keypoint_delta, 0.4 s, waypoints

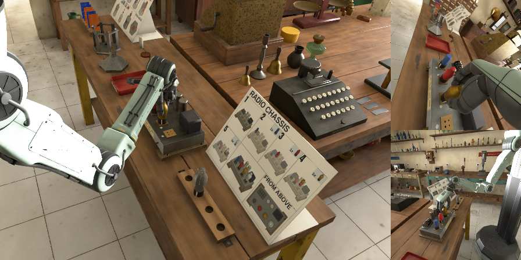R -70 737 971, 1 100 0, 10 0 100, 32, tips 19 30 148, 30 81 149, 7 81 149, -13 51 67. Base. Camera 1683, 5 65 76, 100 -7 0

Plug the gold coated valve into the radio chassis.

R500497501502500513499501483t502520495i499490498m500490497r500500500 B500500500
